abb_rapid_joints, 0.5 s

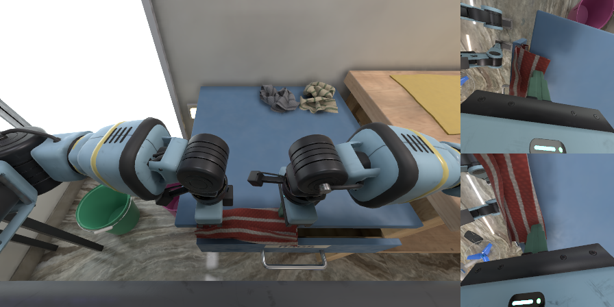R joints 104 39 -86 131 -104 93 1, 364 -131 136, 1 0 -100, 100 0 1, 0. L joints 105 22 -87 121 77 -95 9, 363 39 137, -1 0 -100, 100 1 -1, 0. Torso joints 356. Base. Head 0 52. Camera 206 0 571, 62 0 -79, 0 -100 0
T_ROB_R: MoveAbsJ [104.4,39.1,-86.1,131.0,-104.1,93.3,0.9], vmax, fine, tool0;
T_ROB_R: g_MoveTo 0.0;
T_ROB_L: MoveAbsJ [105.1,21.7,-86.9,121.4,76.7,-94.9,9.2], vmax, fine, tool0;
T_ROB_L: g_MoveTo 0.0;
Set_torso [356.5];
Set_base [0.0,0.0,0.0];
Set_head [0.0,51.9];

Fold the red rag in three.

T_ROB_R: MoveAbsJ [103.8,39.3,-86.3,132.6,-104.2,93.5,2.4], vmax, fine, tool0;
T_ROB_L: MoveAbsJ [104.6,21.4,-87.3,123.3,76.4,-95.3,11.3], vmax, fine, tool0;
Set_base [-0.1,0.0,0.0];
